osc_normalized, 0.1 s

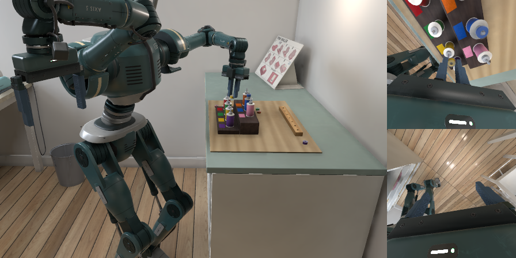R 340 -486 338, 0 0 -100, 0 -100 0, 110. L 287 360 145, -1 -14 -99, 100 -10 0, 18. Base. Camera 934 -822 568, -54 74 -40, 81 59 0

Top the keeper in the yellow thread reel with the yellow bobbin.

[0.000, 0.000, 0.000, 0.000, 0.000, 0.000, -1.00, -0.017, -0.013, -0.013, 0.000, 0.000, 0.000, 0.75, 0.000, 0.000, 0.000]
